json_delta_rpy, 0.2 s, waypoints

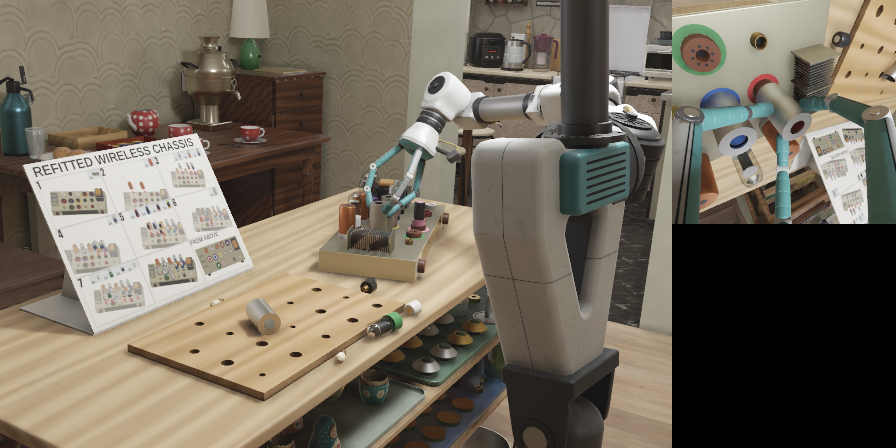R 636 -426 118, 10 59 -80, 14 79 59, 35, tips 0 -20 197, 24 12 199, -23 11 199. Base. Camera -368 847 548, 64 -72 -28, -74 -67 3

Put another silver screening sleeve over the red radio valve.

{"arm": {"position": {"x": -0.5, "y": -0.2, "z": -12.4}, "rotation": {"roll": -0.1, "pitch": 0.0, "yaw": -0.1}, "grip": 0.11, "thumb": {"thumb_x": 0.0, "thumb_y": 2.4, "thumb_z": -0.6}, "index": {"index_x": -12.7, "index_y": -2.5, "index_z": -3.0}, "middle": {"middle_x": 12.9, "middle_y": -2.6, "middle_z": -3.1}}, "base": {"forward": 0.0, "left": -0.1, "turn_left": 0.0}}
